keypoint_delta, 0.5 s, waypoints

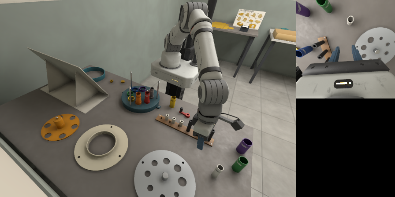R 228 463 318, 12 99 -9, -62 1 -79, 39. Base. Camera 578, 3 63 77, 100 -5 0

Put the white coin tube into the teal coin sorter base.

R559519431502500493496500498 B500500500
